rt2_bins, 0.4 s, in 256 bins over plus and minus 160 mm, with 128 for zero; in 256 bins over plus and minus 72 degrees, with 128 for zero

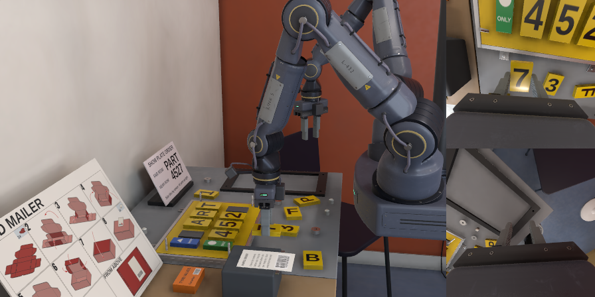R 321 -359 957, 0 0 -100, -71 -70 0, 37. L 390 172 860, 0 0 -100, 6 -100 0, 43. Base. Camera 202 1341 1413, 23 -93 -28, -97 -23 -4

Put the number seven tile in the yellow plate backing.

0 128 128 128 128 128 128 169 169 61 135 128 129 125 178 128 128 128
